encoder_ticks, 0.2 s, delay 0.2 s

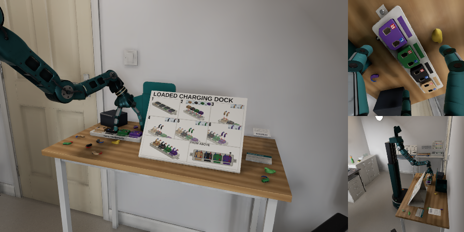R joints 12 38 66 -29 -76 -130, 608 -156 73, 2 3 -100, -49 87 1, 148, tips 0 -83 152, 72 42 153, -72 42 153. Torso joints 691. Base. Camera -416 -767 446, 91 31 -27, 33 -94 3
2180,2475,2802,1723,1179,567,148,0,-83,152,72,42,153,-72,42,153,691,0,0,2048

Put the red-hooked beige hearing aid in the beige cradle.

2219,2430,2899,1752,1092,769,119,0,-68,152,57,33,152,-57,33,152,691,0,0,2048
